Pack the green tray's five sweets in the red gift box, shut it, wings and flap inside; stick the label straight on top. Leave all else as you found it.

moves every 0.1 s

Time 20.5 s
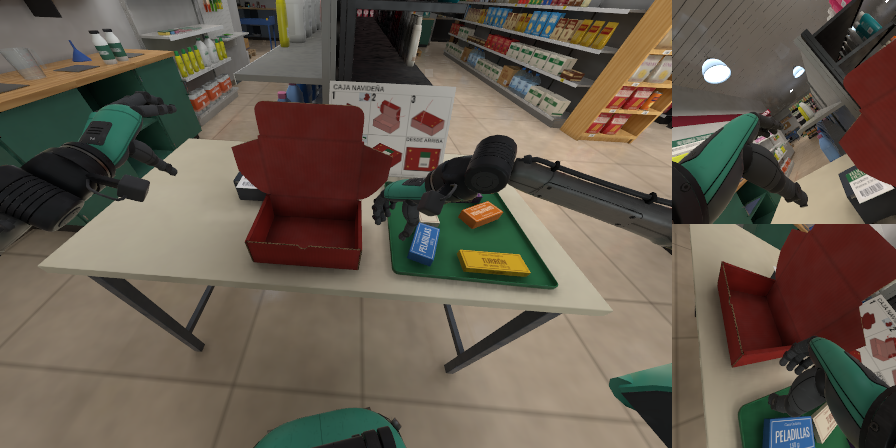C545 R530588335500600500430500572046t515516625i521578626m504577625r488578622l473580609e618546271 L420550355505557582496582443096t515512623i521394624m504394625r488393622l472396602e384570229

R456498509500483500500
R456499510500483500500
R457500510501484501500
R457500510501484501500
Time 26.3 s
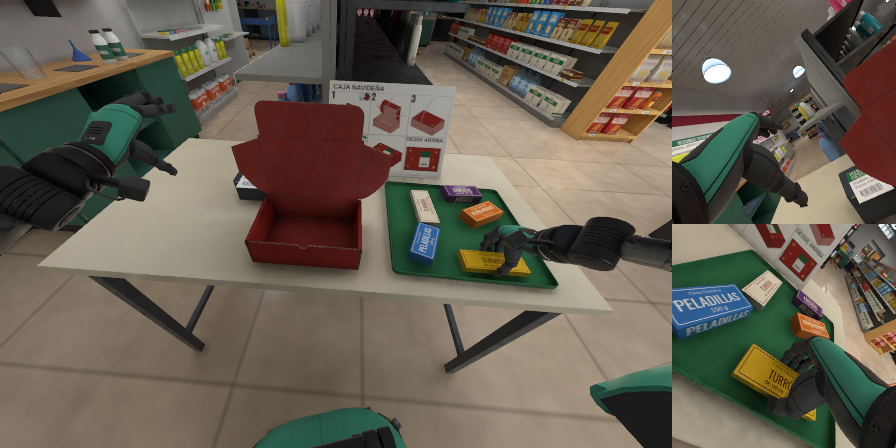C545 R599612330500600500508500600051t515512625i521579625m504579625r487578622l473577609e627521238 L420550355505557582496582443096t515512623i521394624m504394625r488393622l472396602e384570229

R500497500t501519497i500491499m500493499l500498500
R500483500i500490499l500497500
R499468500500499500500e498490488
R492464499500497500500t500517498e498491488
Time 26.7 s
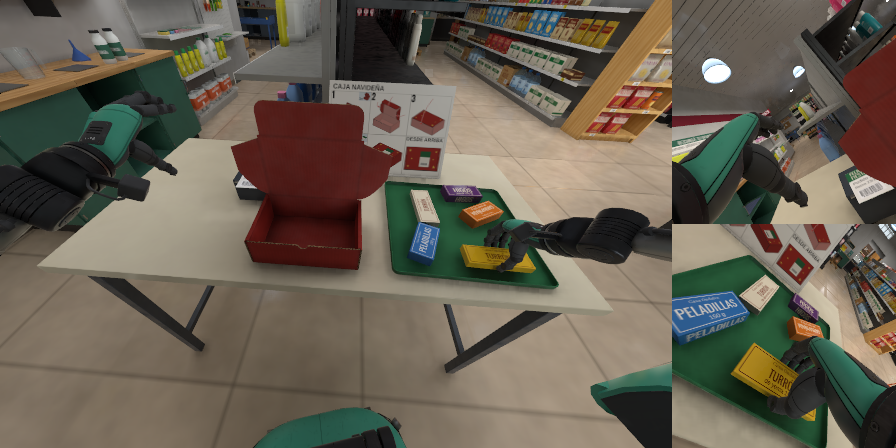C545 R599606330500600500507500600050t516514624i521579625m504578625r487578621l473575609e627519235 L420550355505557582496582443096t515512623i521394624m504394625r488393622l472396602e383570228

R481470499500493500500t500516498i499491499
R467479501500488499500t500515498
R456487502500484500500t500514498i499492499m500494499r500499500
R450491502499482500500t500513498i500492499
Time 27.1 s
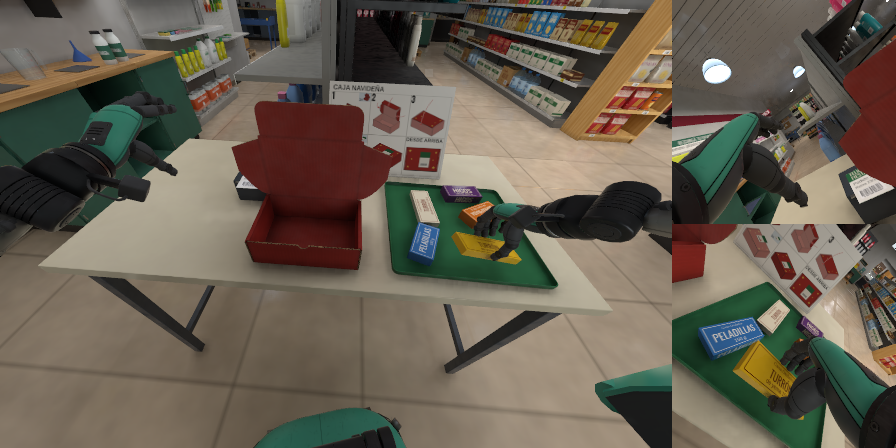C545 R586596331500600501491499600048t515514624i521579626m504576625r487576621l473574609e627519236 L420550355505557582496582443096t515512623i521394624m504394625r488393622l472396602e384570229

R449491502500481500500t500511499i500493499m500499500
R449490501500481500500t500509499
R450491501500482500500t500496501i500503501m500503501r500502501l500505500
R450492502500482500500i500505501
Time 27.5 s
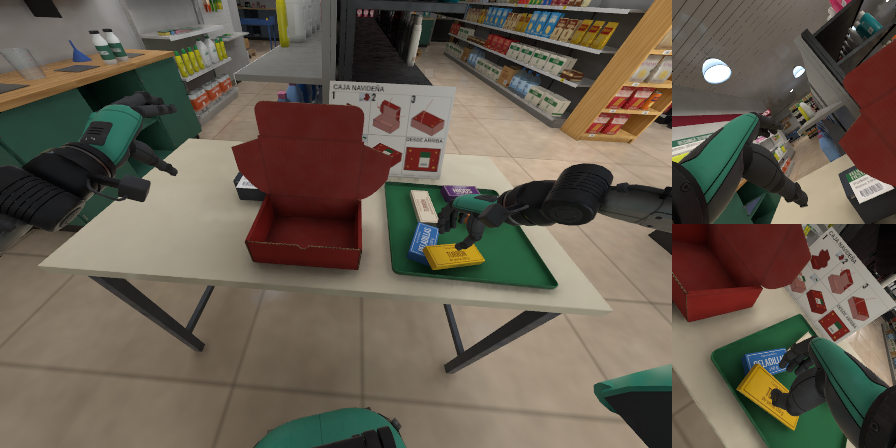C545 R567593331501600500467500594035t515523623i521573625m504575625r487576621l473574609e627526245 L420550355505557582496582443096t515512623i521394624m504394625r488393622l472396602e384570229

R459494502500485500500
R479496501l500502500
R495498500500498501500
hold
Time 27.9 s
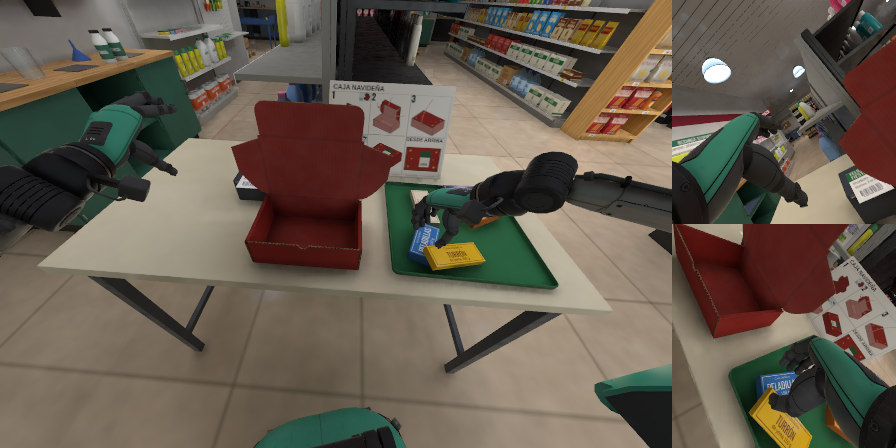C545 R553591332500600500452500588046t515517625i521577626m504577626r487578622l473580609e627532252 L420550355505557582496582443096t515512623i521394624m504394625r488393622l472396602e384570229

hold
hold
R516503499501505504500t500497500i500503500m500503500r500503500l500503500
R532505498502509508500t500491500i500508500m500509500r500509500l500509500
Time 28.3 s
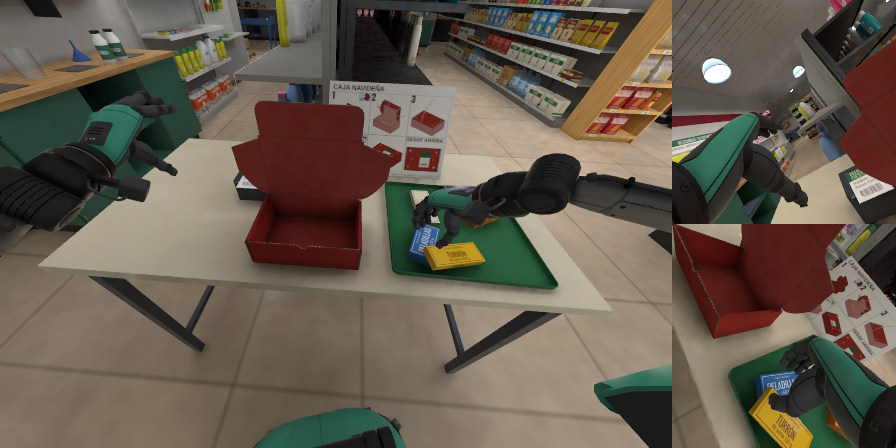C545 R556591332498600501454499589047t515516625i521578626m504578626r487578622l473580609e627530249 L420551355505557582496582443096t515512623i521394624m504394625r488393622l472396602e384570228

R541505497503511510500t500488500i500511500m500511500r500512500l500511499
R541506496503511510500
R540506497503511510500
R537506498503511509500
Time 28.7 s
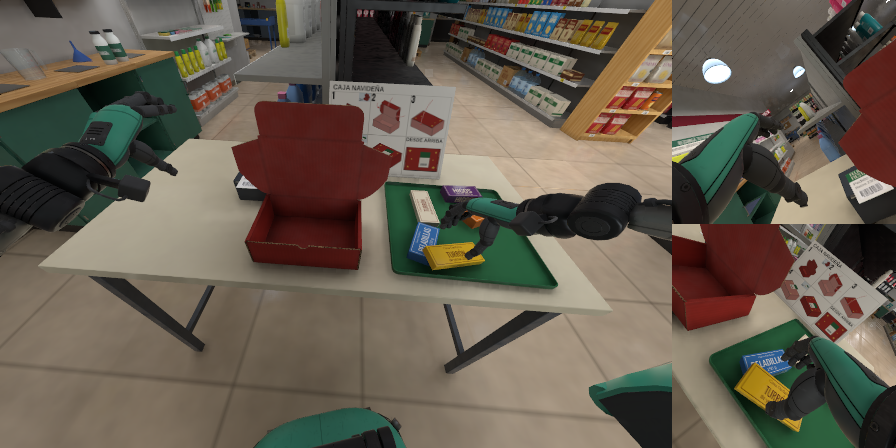C545 R573594331484598507470489595069t515505625i521589626m504589626r487590622l472591608e627518236 L420550355505557582496582443096t515512623i521394624m504394625r488393622l472396602e384570229

R524504499502507506500
R509501499
hold
hold
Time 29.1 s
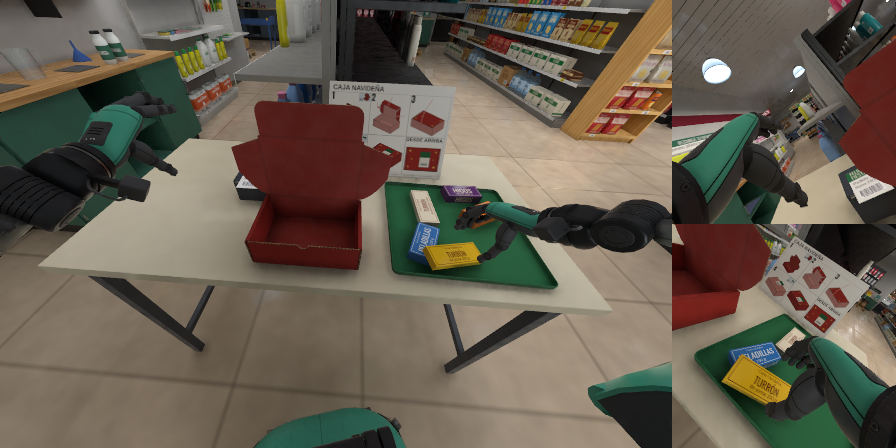C545 R579595331479597510477485596069t515504625i521589626m504589626r487590622l472591608e626515233 L420550355505557582496582443096t515512623i521394624m504394625r488393622l472396602e384570229

R497512501
R494525502
R494528502
R495523502t500502500i500498500m500497500r500498500l500494501
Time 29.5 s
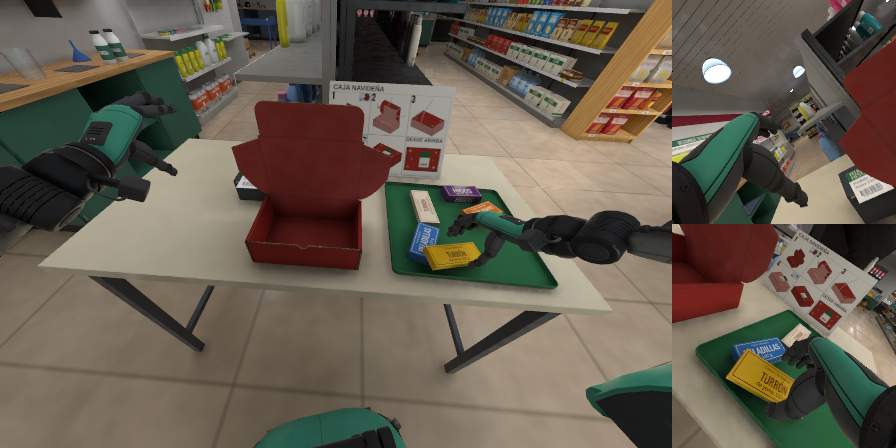C545 R577603331479597509476486596070t515504625i521589626m504589626r487590622l472591608e627519237 L420550355505557582496582443096t515512623i521394624m504394625r488393622l472396602e384570229

R497516502t500507500i500493500m500492500r500493500l500492501
R498511501t500511500i500489500m500488500r500489500
R498506501t500511500i500490500m500495500r500490500l500495500
Rt500503500i500496500m500495500r500495500l500496500
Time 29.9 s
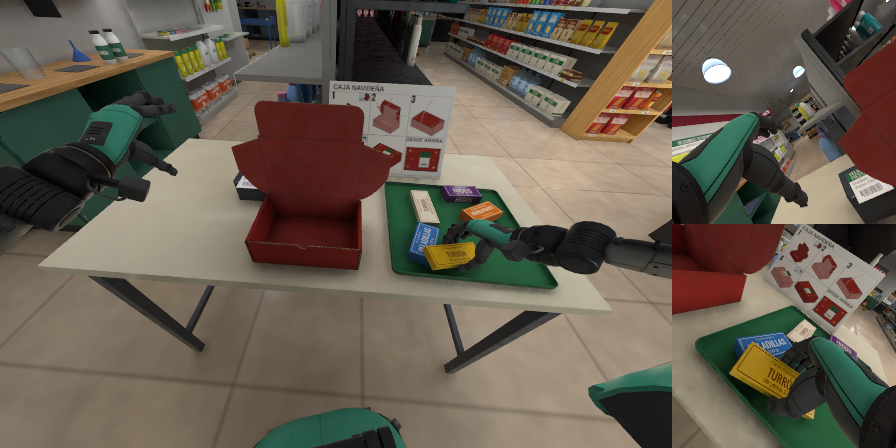C545 R576608332479597509476486596052t515512625i521580626m504580626r487580622l473583609e627523240 L420550355505557582496582443096t515512623i521394624m504394625r488393622l472396602e384570229

R500501500t500502500m500498500r500494500l500494500
Rt501511499i500495499m500496499r500498499l500495500
Rt501520497i500491498m500495498r500497499
Rt501522496i500490498m500494498r500497499
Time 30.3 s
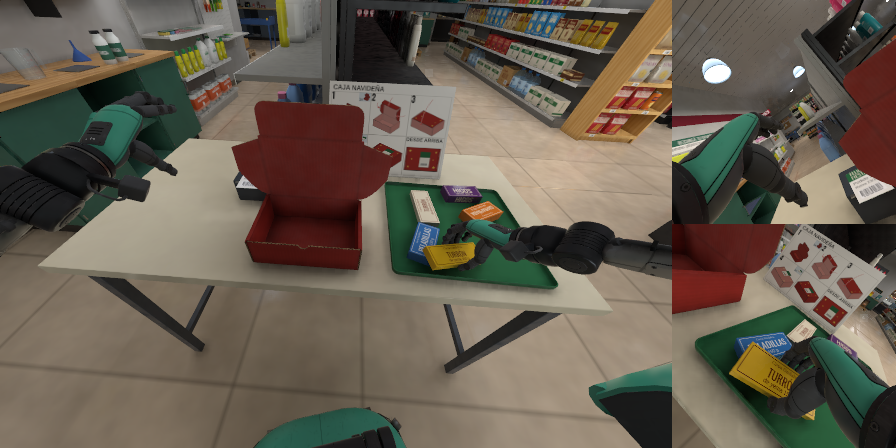C545 R576608332479597509476486596051t515513625i521578625m504579625r487578622l473577609e628523240 L420550355505557582496582443096t515512623i521394624m504394625r488393622l472396602e384570229

R500497500t501523496i500488499m500492499r500497500l500498500
R500484500i500488499l500497500
R499469499t501521497
R492465499500498499500t501520497i500489498e498489490
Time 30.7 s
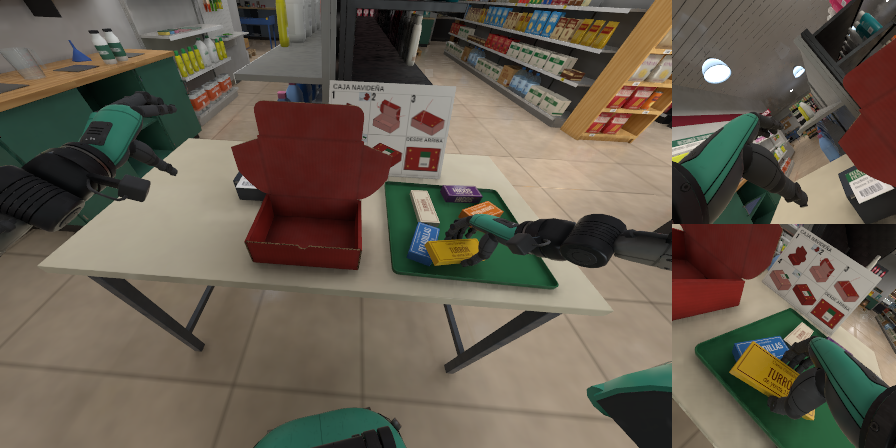C545 R575602332479597509476486596050t515514624i521578626m503578626r487578622l472574609e627520237 L420550355505557582496582443096t515512623i521394624m504394625r488393622l472396602e384570228

R483470500500494499500t500517498i500490499m501493499
R469480501501489498500t500515498i500492499m501494499
R457488502501485497500t500514498i500493499m501495499
R450492502501483497500t499513498
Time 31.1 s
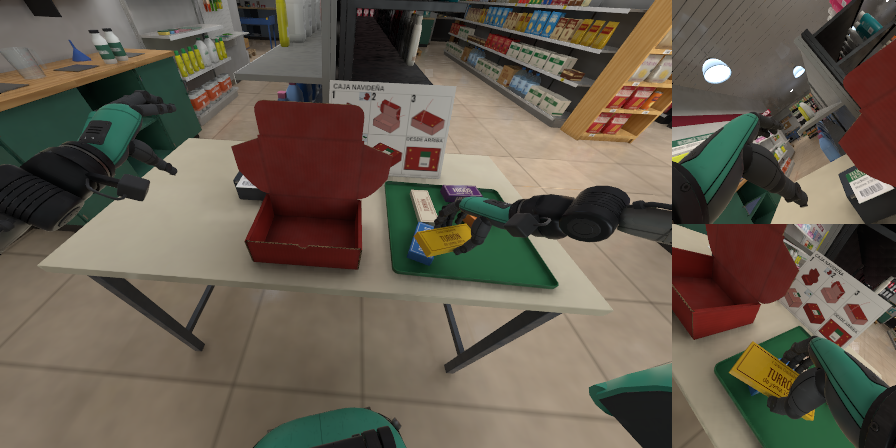C545 R566593332481598508465486593050t516513625i521578625m504578626r487578622l472574609e627522240 L420550355505557582496582443096t515512623i521394624m504394625r488393622l472396602e384570229

R450493502501482497500t499512499i500494500m500496499r501498500
R450493502501482497500
R450493503501482497500t500514499
R450493504501483497500i500494499
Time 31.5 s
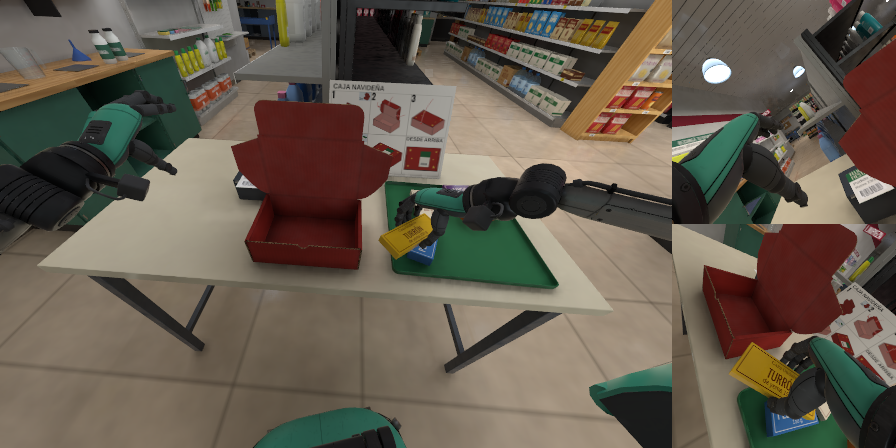C545 R544591333484599504441487580051t515512625i521578626m504578626r488578622l472574609e626535255 L420550355505557582496582443096t515512623i521394624m504394625r488393622l472396602e384570229

R451494506501483497500e480535544
R454495507501484497500t500512499e476529543
R456496507501485497500
R458498508501485497500
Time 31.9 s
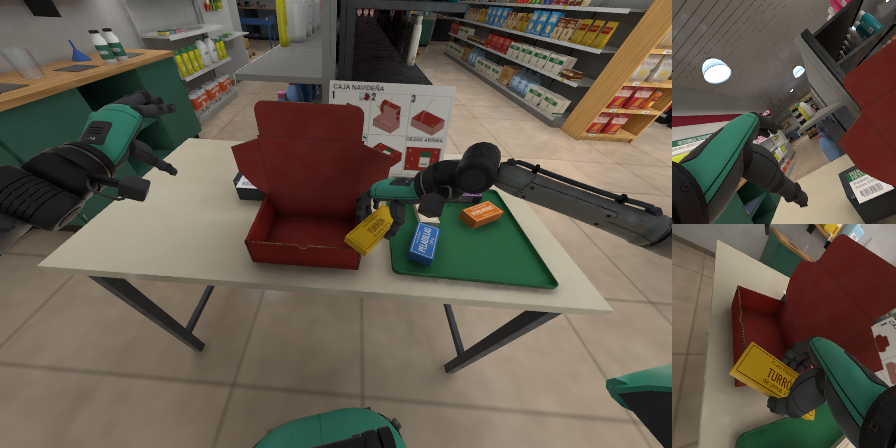C545 R522589336489599501421491561051t515512625i521578626m504578626r488578622l472574609e616549273 L420550355505557582496582443096t515512623i521394624m504394625r488393622l472396602e384570229

R458498510501485498500t500514498r500498499
R458498511501485498500
R458498511501485497500
R458499510501485497500
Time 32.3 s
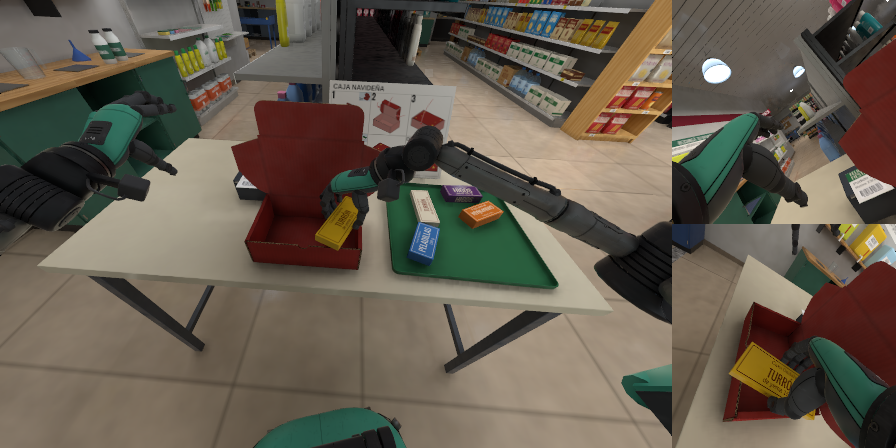C545 R504589340493600500409494541050t515513624i521578626m504578626r488578621l472574609e600556289 L420550355505557582496582443096t515512623i521394624m504394625r488393622l472396602e384570229

R458499510501486498500
R459498511501486498500
R459498511501485498500
R458499511501485498500
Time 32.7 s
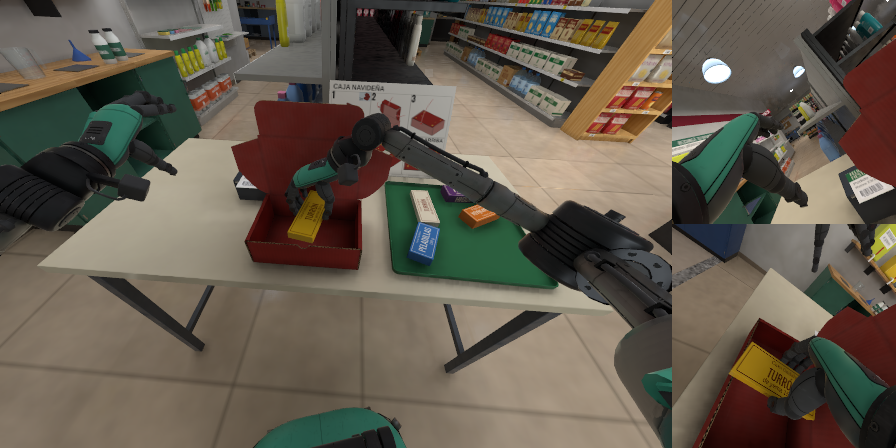C545 R486588345497600499402497520050t515513624i521578626m504578626r488578621l472574609e581557300 L420550355505557582496582443096t515512623i521394624m504394625r488393622l472396602e384570229

R461499510501487498500
R475499506501492498500
hold
hold
